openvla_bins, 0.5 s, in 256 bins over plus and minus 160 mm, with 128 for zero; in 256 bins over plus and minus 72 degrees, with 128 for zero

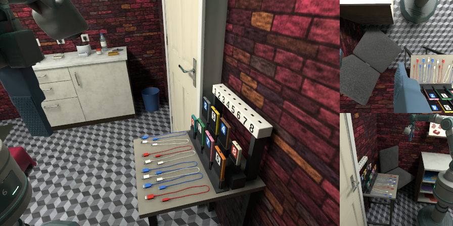R -196 26 284, 6 85 52, 10 -53 85, 90. Base. Camera 1360, -6 -85 -52

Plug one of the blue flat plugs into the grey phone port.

127 128 127 128 128 128 255 141 130 133
